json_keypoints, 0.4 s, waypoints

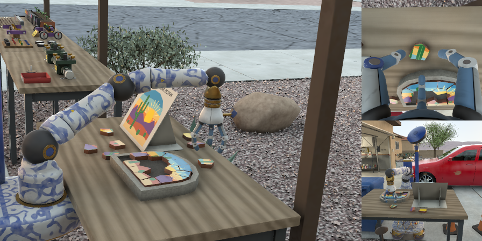R 651 -16 79, -1 -1 -100, -53 -85 1, 77, tips 0 -46 146, 40 23 146, -40 23 146. Base. Camera -183 -1535 709, 41 86 -30, 91 -41 6
{"arm": {"points": [652.6, -15.0, 198.7, 676.8, 24.8, 78.0, 626.0, -57.4, 79.4], "thumb": [0.0, -46.1, 146.3], "index": [40.4, 23.0, 146.5], "middle": [-40.0, 23.4, 146.4]}, "base": [0.0, 0.0, 0.000]}

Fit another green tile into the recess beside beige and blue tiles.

{"arm": {"points": [651.9, -15.2, 183.9, 677.4, 25.7, 63.7, 626.1, -56.8, 64.1], "thumb": [0.0, -46.4, 146.3], "index": [40.4, 23.5, 146.1], "middle": [-40.3, 23.6, 146.4]}, "base": [0.0, 0.1, 0.000]}
